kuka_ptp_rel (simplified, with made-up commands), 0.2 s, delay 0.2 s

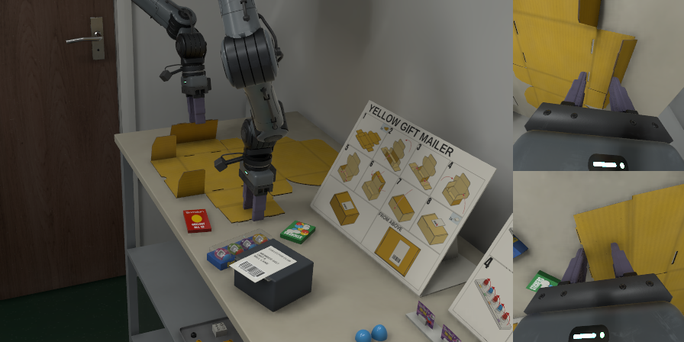R joints -2 41 -63 89 -24 -44 86, 169 -218 14, 0 6 -100, -1 100 6, 45. L joints -20 44 -35 104 -38 -39 84, 169 199 92, 0 -28 -96, -1 96 -28, 43. Torso joints 744. Base. Camera -462 -1616 863, 37 82 -44, 92 -40 4

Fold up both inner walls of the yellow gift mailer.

R: PTP_REL {A1 0.03, A2 -0.15, A3 -0.07, A4 -0.25, A5 0.11, A6 0.09, A7 -0.11}
R: GRIP(44.5)
L: PTP_REL {A1 1.92, A2 -2.64, A3 -2.76, A4 -4.89, A5 3.17, A6 1.16, A7 -2.90}
L: GRIP(44.0)
SET_torso({t1 0.9})
